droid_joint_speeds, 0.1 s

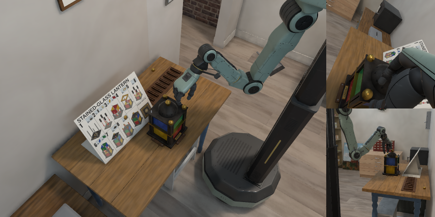R joints -40 7 129 17 -102 -20, 377 348 255, 1 1 -100, 36 93 1, 23, tips 19 27 148, 20 85 150, 8 53 90, -13 49 80. Torso joints 748. Base. Camera -16 1113 1285, 34 -51 -79, -82 -57 1

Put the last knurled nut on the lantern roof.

[0.27, 0.14, 0.14, -0.21, -0.19, 0.32, 0.80, 0.000, 0.000, 0.000, 0.000, 0.000, 0.000, 0.000, 0.000, 0.000, 0.000, 0.000, 0.000, 0.000, 0.000, 0.000, 0.00]
